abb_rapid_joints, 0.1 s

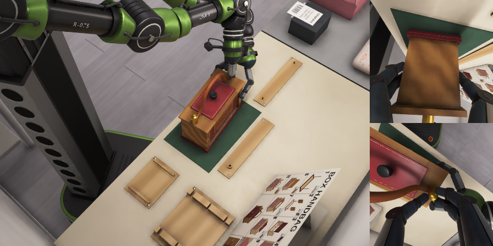R joints -53 41 33 -30 -100 -48, 458 183 963, 0 0 -100, -22 98 0, 10, tips 0 -13 145, 12 15 146, -12 12 146. L joints 23 15 41 69 -72 125, 455 182 871, -27 -76 -59, 94 -33 0, 95, tips 0 56 145, 12 -56 146, -12 -55 147. Torso joints 836. Base. Camera 551 -637 2039, -15 48 -86, 97 24 -4
T_ROB_R: MoveAbsJ [-52.7,41.1,32.5,-30.2,-100.4,-48.1], vmax, fine, tool0;
T_ROB_R: g_MoveTo 9.7;
T_ROB_R: Set_thumb [0.0,-13.3,145.0];
T_ROB_R: Set_index [11.5,14.7,146.2];
T_ROB_R: Set_middle [-11.5,12.3,146.0];
T_ROB_L: MoveAbsJ [22.7,15.3,40.6,69.0,-72.4,125.3], vmax, fine, tool0;
T_ROB_L: g_MoveTo 94.6;
T_ROB_L: Set_thumb [0.0,55.9,145.4];
T_ROB_L: Set_index [11.5,-56.1,146.5];
T_ROB_L: Set_middle [-11.5,-55.4,147.0];
Set_torso [835.5];
Set_base [0.0,0.0,0.0];

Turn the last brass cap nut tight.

T_ROB_R: MoveAbsJ [-52.7,41.1,32.5,-30.2,-100.4,-48.0], vmax, fine, tool0;
T_ROB_R: g_MoveTo 16.4;
T_ROB_R: Set_thumb [0.0,-16.8,145.1];
T_ROB_R: Set_index [11.5,19.0,146.2];
T_ROB_R: Set_middle [-11.5,16.6,146.1];
T_ROB_L: MoveAbsJ [22.7,15.3,40.6,69.1,-72.5,125.2], vmax, fine, tool0;
T_ROB_L: g_MoveTo 80.1;
T_ROB_L: Set_thumb [0.0,52.8,145.4];
T_ROB_L: Set_index [11.5,-51.8,146.4];
T_ROB_L: Set_middle [-11.5,-52.7,147.3];
Set_base [0.0,-0.2,0.0];
